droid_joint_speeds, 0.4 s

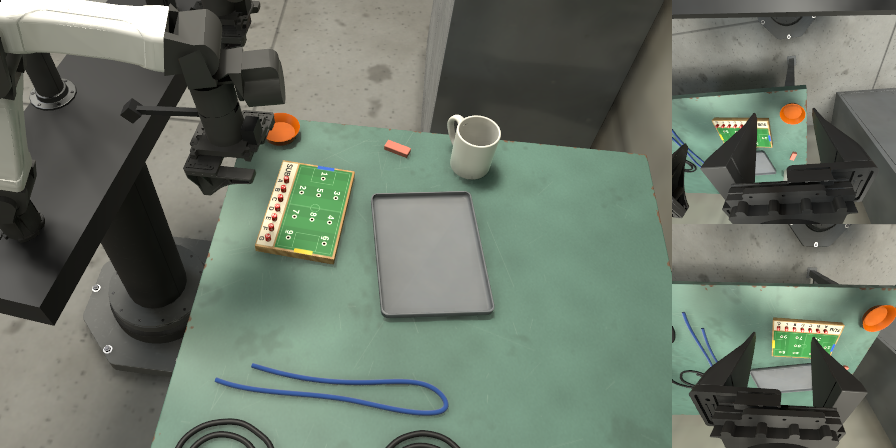R joints 16 18 83 73 91 14, 380 -199 976, 10 2 -99, -3 100 1, 75. L joints 44 15 84 75 90 49, 279 45 991, 8 -7 -99, -9 99 -8, 75. Camera 704 -764 1714, -13 57 -81, 97 23 1

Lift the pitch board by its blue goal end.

[0.16, 0.48, -0.33, -0.44, 0.14, 0.11, 0.00, 0.07, -0.08, 0.33, -0.60, -0.03, 0.35, 0.00]
